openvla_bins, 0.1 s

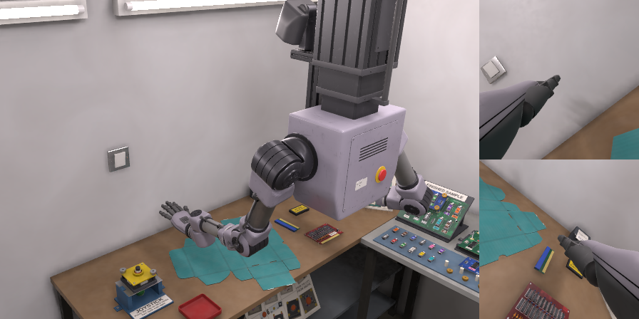R 322 214 1985, -2 91 40, -67 -31 68, 28, tips 56 104 75, 30 140 101, 5 153 102, -20 144 98, -44 119 89. L -246 272 1880, -42 47 78, 44 86 -28, 28, tips 56 -104 74, 30 -141 100, 5 -153 102, -20 -145 98, -44 -120 89. Base. Camera 1119, 2 -91 -40

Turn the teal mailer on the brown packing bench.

128 128 128 128 128 128 75 128 128 128 128 128 128 128 128 128 128 128 128 128 128 128 136 132 128 123 144 136 73 128 128 128 128 128 128 128 128 128 128 128 128 128 128 128 128 128 128
